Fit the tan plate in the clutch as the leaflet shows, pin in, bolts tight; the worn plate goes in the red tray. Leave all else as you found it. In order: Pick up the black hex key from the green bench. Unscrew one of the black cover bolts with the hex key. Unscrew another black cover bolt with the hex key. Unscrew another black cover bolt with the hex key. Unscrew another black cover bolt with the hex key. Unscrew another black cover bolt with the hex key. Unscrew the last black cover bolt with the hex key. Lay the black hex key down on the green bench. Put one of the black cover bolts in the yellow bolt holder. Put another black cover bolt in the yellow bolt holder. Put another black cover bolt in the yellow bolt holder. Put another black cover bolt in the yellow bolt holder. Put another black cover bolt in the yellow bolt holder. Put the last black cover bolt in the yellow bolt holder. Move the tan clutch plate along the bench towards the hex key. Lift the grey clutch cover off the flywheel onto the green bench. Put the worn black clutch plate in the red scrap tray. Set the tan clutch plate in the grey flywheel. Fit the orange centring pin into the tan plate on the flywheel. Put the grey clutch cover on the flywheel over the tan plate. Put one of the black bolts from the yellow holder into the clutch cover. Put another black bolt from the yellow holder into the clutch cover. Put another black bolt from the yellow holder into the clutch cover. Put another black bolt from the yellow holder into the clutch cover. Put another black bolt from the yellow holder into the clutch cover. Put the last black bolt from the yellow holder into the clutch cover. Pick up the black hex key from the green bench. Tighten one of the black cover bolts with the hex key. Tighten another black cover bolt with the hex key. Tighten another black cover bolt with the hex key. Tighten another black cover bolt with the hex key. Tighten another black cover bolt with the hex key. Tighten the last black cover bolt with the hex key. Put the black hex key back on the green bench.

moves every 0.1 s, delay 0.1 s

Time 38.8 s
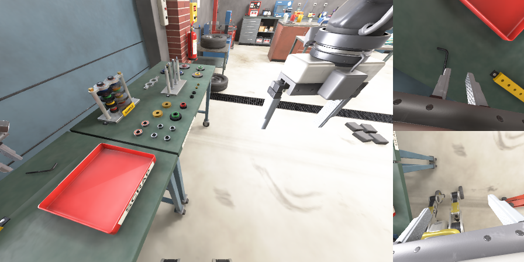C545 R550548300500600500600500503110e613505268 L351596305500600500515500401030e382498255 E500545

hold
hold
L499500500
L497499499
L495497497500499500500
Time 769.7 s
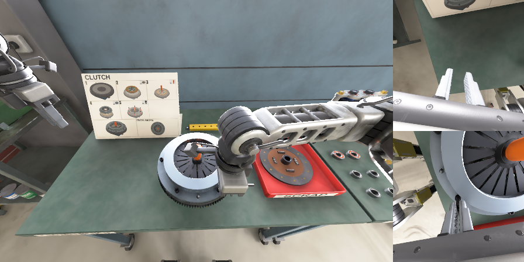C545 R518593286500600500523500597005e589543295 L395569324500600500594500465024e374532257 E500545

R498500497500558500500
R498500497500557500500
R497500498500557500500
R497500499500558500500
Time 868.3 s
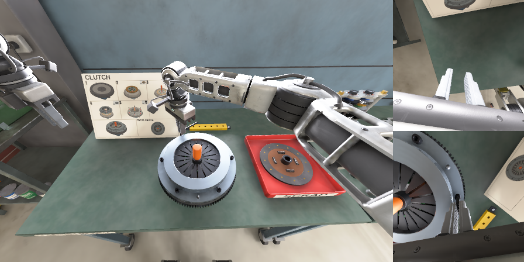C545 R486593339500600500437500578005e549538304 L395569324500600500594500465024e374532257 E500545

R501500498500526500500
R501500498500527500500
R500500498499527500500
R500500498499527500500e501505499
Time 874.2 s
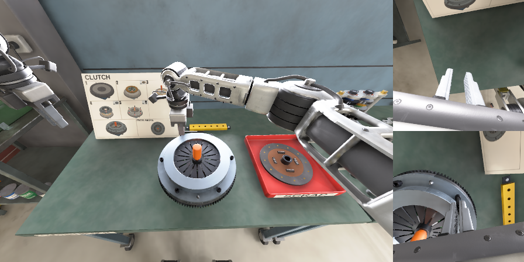C545 R486593338500600500501500600005e550539304 L395569324500600500594500465024e374532257 E500545

hold
R501500500500511500500
R501500499500522500500
R501500499500526500500
R500500500500495500500
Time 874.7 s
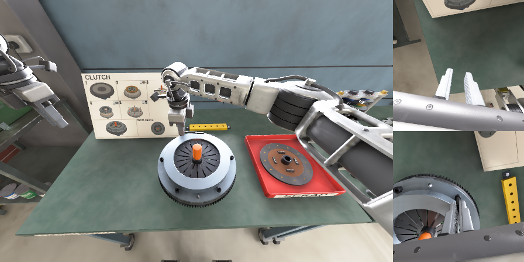C545 R487593338500600500521500598005e550539304 L395569324500600500594500465024e374532257 E500545

hold
hold
hold
hold
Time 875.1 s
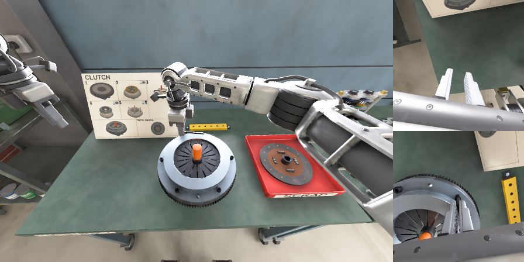C545 R486593338500600500512500599005e550539304 L395569324500600500594500465024e374532257 E500545

R500500501500499500523
R502500501500497500500
R512500499500498497500
R523500498499499494500
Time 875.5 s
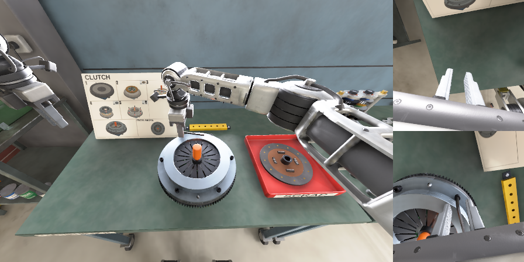C545 R487593338501600500509500600028e551539304 L395569324500600500594500465024e374532257 E500545

R529500498499500492500
R530500497499500491500
R524499498500500493500
R516499498500500495500
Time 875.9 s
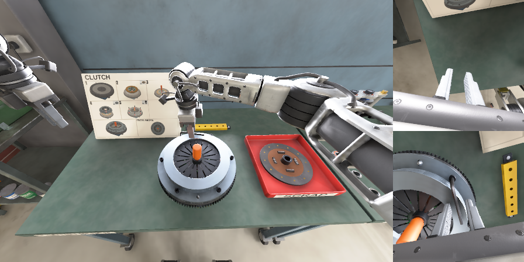C545 R499593337512599499509500600028e557537304 L395569324500600500594500465024e374532257 E500545

R509500499
hold
hold
hold
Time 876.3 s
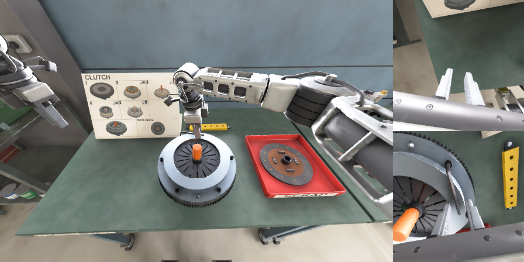C545 R503593336515599499509500600028e558537304 L395569324500600500594500465024e374532257 E500545

hold
hold
R499500501
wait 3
R500500500500500500472
hold
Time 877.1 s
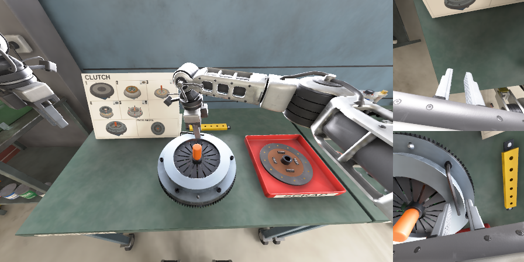C545 R502593337515599499509500600028e558537304 L395569324500600500594500465024e374532257 E500545

hold
hold
R498500494500510500500
R496500483499527500500
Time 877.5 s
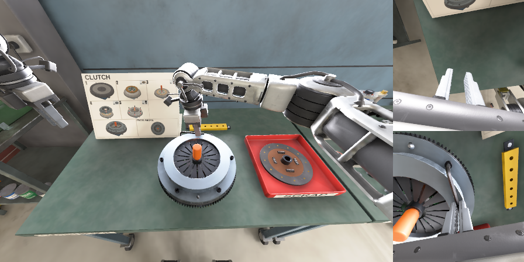C545 R502593336515599498511500599005e558537304 L395569324500600500594500465024e374532257 E500545

R492500477499539500500
R488501475499543500500
R484502476499544501500
R480502478499545502500
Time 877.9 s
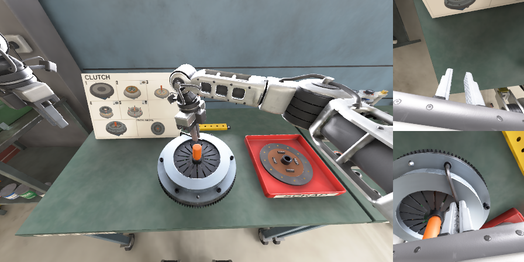C545 R499592328514599491561499579005e557539304 L395569324500600500594500465024e374532257 E500545

R476502481499545502500
R473502484499545501500
R470503488499545502500
R467503492500545502500
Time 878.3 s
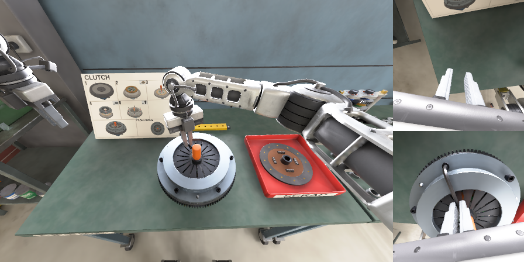C545 R490592322506599485597498526006e553541304 L395569324500600500594500465024e374532257 E500545

R466503497500545503500
R464503502500545503500
R465503508501546503500
R465503514502546504500e485507497
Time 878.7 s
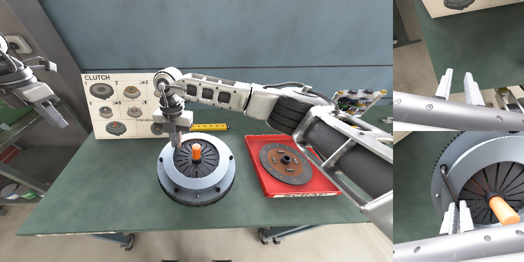C545 R481592321499599484596497471007e548542304 L395568324500600500594500465024e373532257 E500545

R471503514502536504500
R480503511502519504500
hold
hold
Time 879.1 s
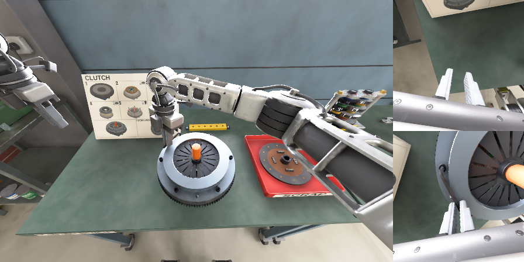C545 R474592324493599486572496431008e543544303 L395568324500600500594500465024e373532258 E500545

hold
R488503507503503504520
hold
hold
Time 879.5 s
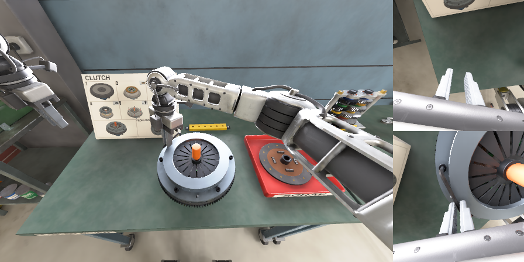C545 R473593325491599487572498430030e543543303 L395569324500600500594500465024e374532257 E500545

R495501502
R498499500502496503500
R503499496501485502500
R511499501503480500500
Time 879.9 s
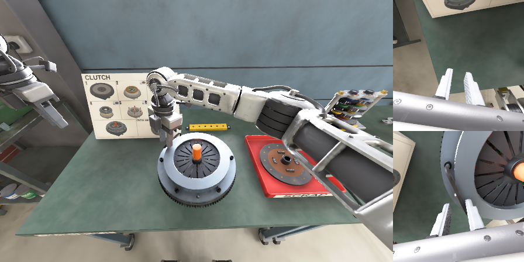C545 R473593325490599488575499434028e544544303 L395569324500600500594500465024e374532257 E500545

R520499515507484497500
R522500526510491494500
R520501530511497493500
R514502524508500495500
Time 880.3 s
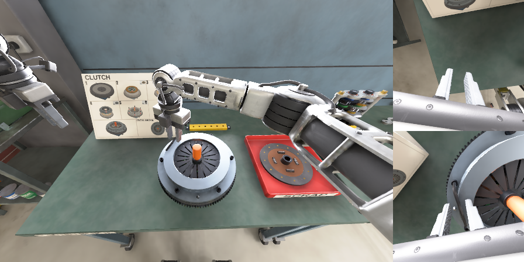C545 R481593332498600497587500451028e547541303 L395569324500600500594500465024e374532257 E500545

R506502512504500498500
hold
hold
R499501499
hold
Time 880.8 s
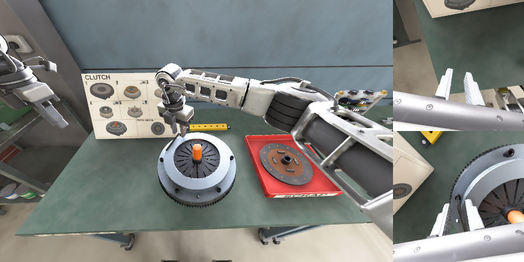C545 R484593336502600503587500451028e548540304 L395569324500600500594500465024e374532257 E500545

hold
R500500500500500500472
hold
hold
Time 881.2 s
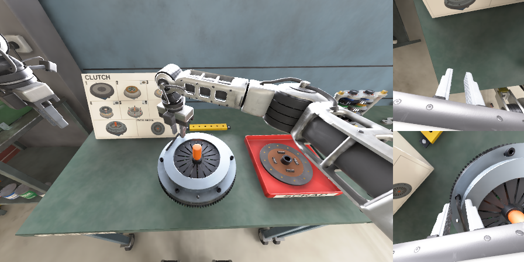C545 R484593336502600503587500451005e548540304 L395569324500600500594500465024e374532257 E500545

hold
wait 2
R500499500
R500496500
R500493500
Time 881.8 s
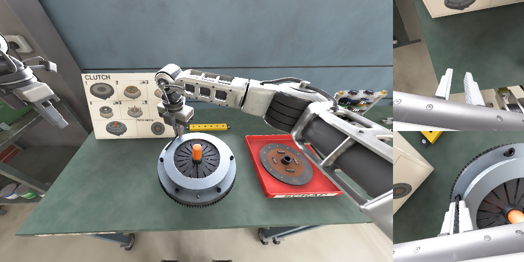C545 R484593336502600503587500451005e548540304 L395569324500600500594500465024e374532257 E500545

R500491500
R501488500499495501500
R502482500497487501500
R502476497497475501500
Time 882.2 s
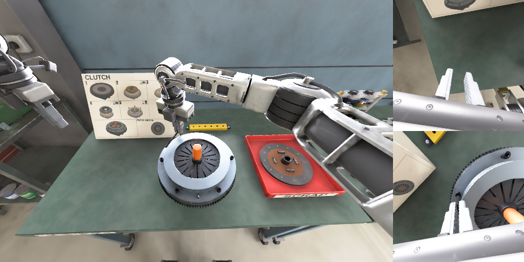C545 R484587336500600501591500459005e548537304 L395569324500600500594500465024e374532257 E500545

R502473492499463501500
R504479485500454500500
R504490478500449500500
R504498474500448500500
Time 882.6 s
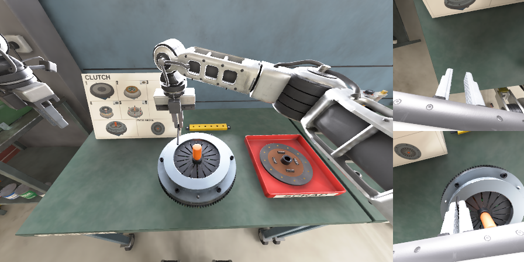C545 R485579330499600500597500523005e552533304 L395569324500600500594500465024e374532257 E500545

R504500473499448499500
R503501473499447499500
R503500474500447500500
R502500474500448500500
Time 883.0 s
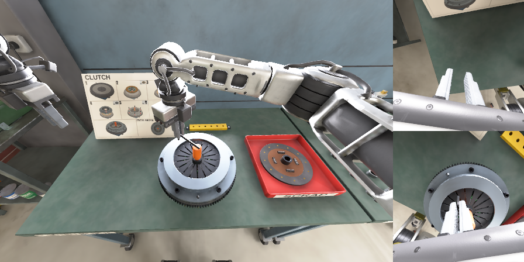C545 R487579320500600500559500581005e556533304 L395569324500600500594500465024e374532257 E500545

R502500474499448500500
R501500475499447500500
R500500475500447500500
R500500475500448500500
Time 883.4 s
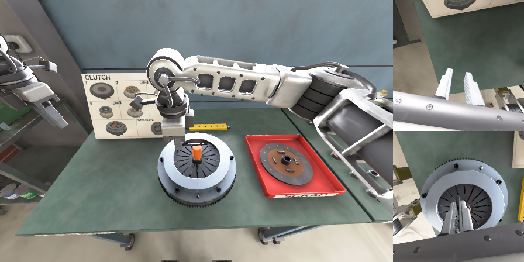C545 R487579307500600500474500596005e558533304 L395569324500600500594500465024e374532257 E500545

R499500475500448500500
R498500474500447500500
R498500473499447500500
R498502474499448500500
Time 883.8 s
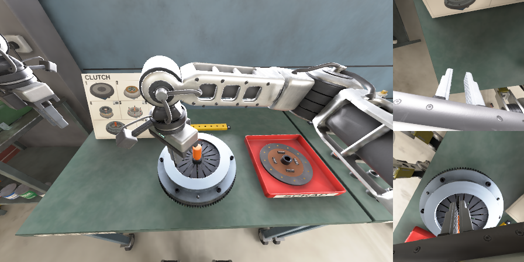C545 R486579296500600500412500548005e557533304 L395569324500600500594500465024e374532257 E500545

R498503475500450500500
R498509481500455500500
R498518489500463500500
R498523495500471500500
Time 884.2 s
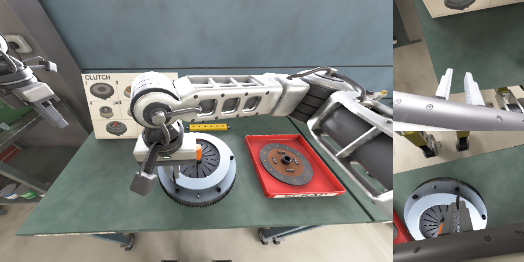C545 R485583287500600500401500483005e555536304 L395569324500600500594500465024e374532257 E500545

R498521499500477500500
R499515500500485500500
R500507500500494500500
hold
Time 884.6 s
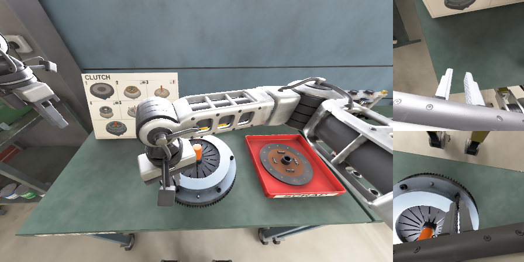C545 R485590287500600500408500460005e555539304 L395569324500600500594500465024e374532257 E500545

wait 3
R500500500
R500501500
R500502500
R500502500
R500503500
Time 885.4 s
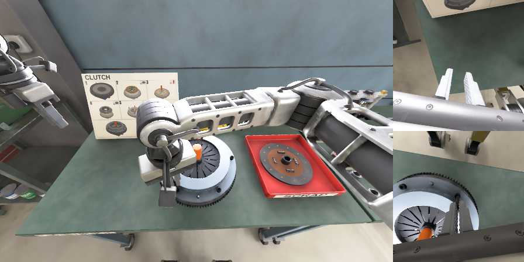C545 R485590287500600500408500461005e555539304 L395569324500600500594500465024e374532257 E500545

R500503500
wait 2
R501500500
R501498500500498500500
R500497500500492500500
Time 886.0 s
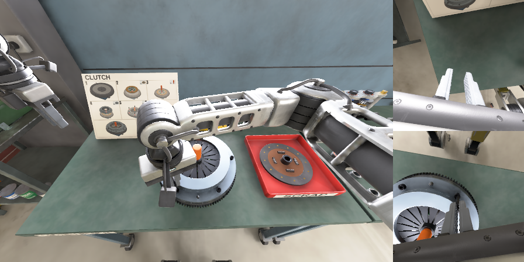C545 R485590287500600500408500460005e555539304 L395569324500600500594500465024e374532257 E500545

R499499499500487500500
R499501499500490500500
R499502500
R500503500
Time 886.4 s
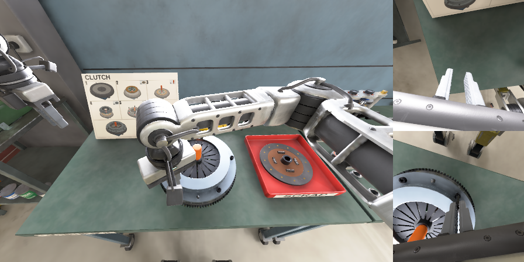C545 R485590287500600500415500448005e554539304 L395569324500600500594500465024e374532257 E500545

R500503500
hold
R500503500
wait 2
R500500500
R500498500500502500500
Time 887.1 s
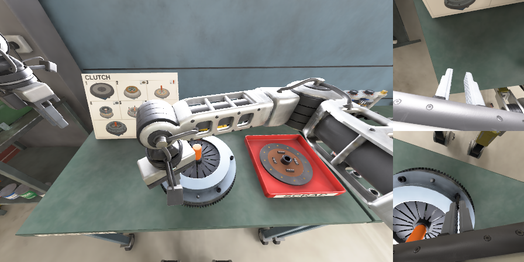C545 R485590287500600500415500448005e554539304 L395569324500600500594500465024e374532257 E500545

R501497501500515500500e502502500
R502499501500527500500
R502501500500520500500
R500502500500507500500
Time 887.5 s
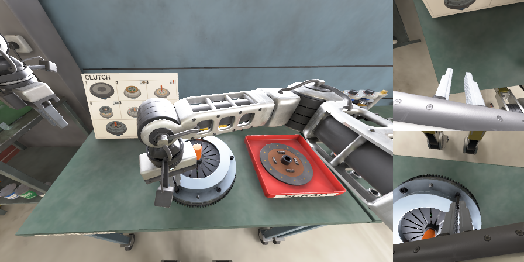C545 R485590287500600500404500472005e555540304 L395569324500600500594500465024e374532257 E500545

R500503500
R500503500
hold
R500503500500500500500
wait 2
R500500500
R501498499500498500500
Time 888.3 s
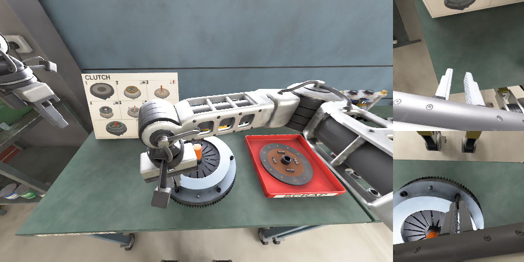C545 R485591287500600500404500474005e555540304 L395569324500600500594500465024e374532257 E500545

R500498499500492500500
R499499500500487500500
R499501500500490500500
R500502500
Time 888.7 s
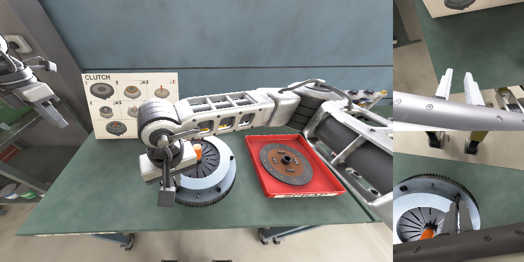C545 R485590287500600500408500461005e555539304 L395569324500600500594500465024e374532257 E500545

R500503500
R500503500
hold
hold
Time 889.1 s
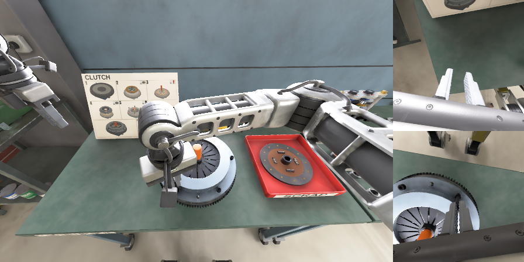C545 R485591287500600500408500460005e555540304 L395569324500600500594500465024e374532257 E500545

R501500500500523500500
R503500500500546500500
R503500500500554500500
R503500499500554500500e503509499
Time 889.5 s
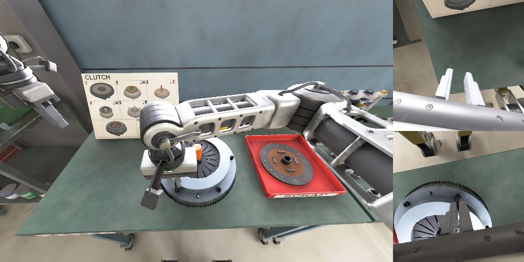C545 R486591287500600500401500514005e556541304 L395569324500600500594500465024e374532257 E500545

R503500498500555500500
R502500498500555500500
R502500497499555500500
R501500497500555500500
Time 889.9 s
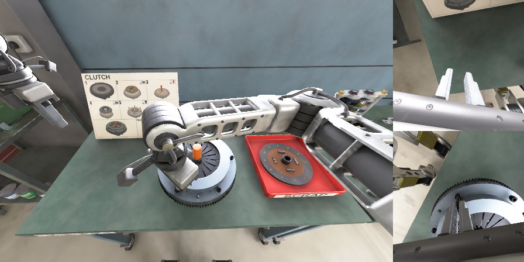C545 R487591286501600500443500582005e556544303 L395569324500600500594500465024e374532257 E500545

R500500496500555500500
R500500496500555500500e499498500
R499500496500555501500e500494501
R498500497500555501500
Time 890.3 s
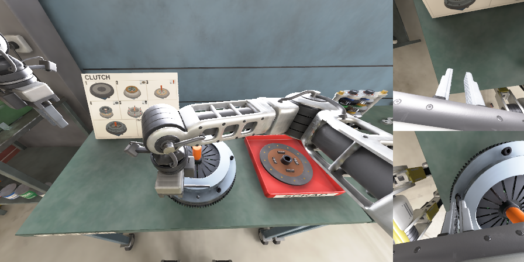C545 R487591285500600500523500597005e556544303 L395569324500600500594500465024e374532257 E500545

R497500497499555500500
R497500498499555500500
R496500498500555501500
R496500499501555500500e497494501
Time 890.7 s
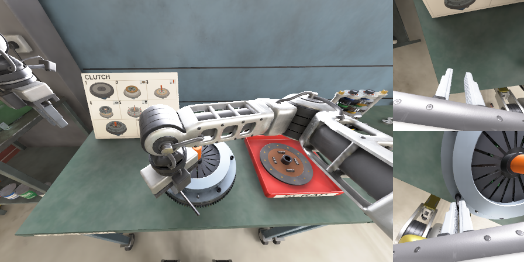C545 R487591284500600499582500558005e555545303 L395569324500600500594500465024e374532257 E500545

R495500500500555500500e496493501
R496500500500555500500e497500500
R496500501500555501500
R496500502500550501500
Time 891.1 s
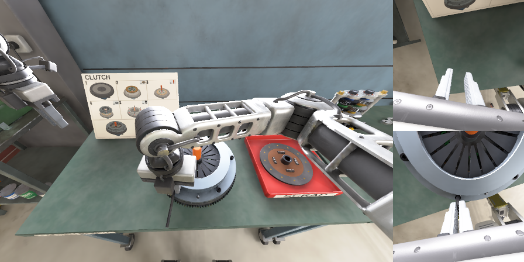C545 R485591283500600500595500468005e554545303 L395569324500600500594500465024e374532257 E500545

R497496501500530500500
R499492500500504500500
R501494500500474501500
R503498499501452500500
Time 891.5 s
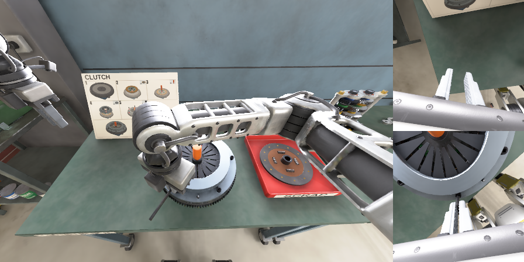C545 R485589284500600499588500452005e553545303 L395569324500600500594500465024e374532257 E500545

R504500499501444500500
R504500500500442500500
R504500501499442500500
R503501501500442500500
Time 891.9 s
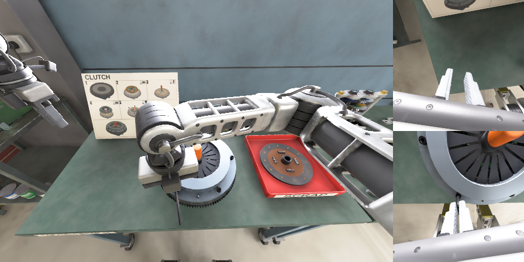C545 R486589284500600500590500544005e555542304 L395569324500600500594500465024e374532257 E500545

R503501502500442500500
R502500503500441500500
R502500503500441500500
R501500503500442500500
